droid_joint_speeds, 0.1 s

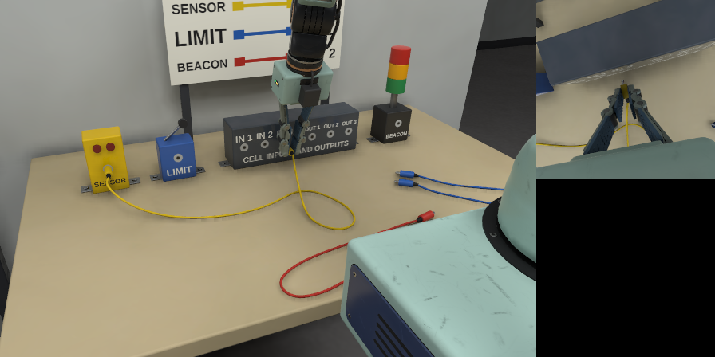R joints -5 52 -12 92 25 23 -23, 642 -30 864, 27 0 -96, 0 -100 0, 12. Torso joints 422. Base. Camera -132 315 1250, 82 -31 -48, -36 -93 0

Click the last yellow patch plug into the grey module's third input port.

[0.02, 0.02, -0.01, -0.06, -0.01, 0.04, 0.00, 1.00, 0.000, 0.000, 0.000, 0.00]
